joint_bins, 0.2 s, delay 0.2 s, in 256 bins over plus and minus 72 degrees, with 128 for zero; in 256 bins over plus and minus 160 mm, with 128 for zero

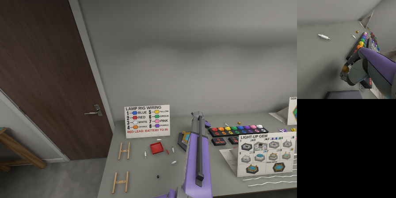R joints 38 81 169 -36 -64 61, 550 -508 901, -10 0 -99, 0 -100 0, 3, tips 16 30 122, 15 65 123, 7 32 70, -8 29 65, -17 31 57. Torso joints 706. Base. Camera 42 151 1703, 80 -17 -57, -21 -98 0

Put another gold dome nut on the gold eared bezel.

126 127 144 121 119 122 0 128 128 128 128 128 128 128 128 128 128 128 128 128 128 128 128 128 128 128
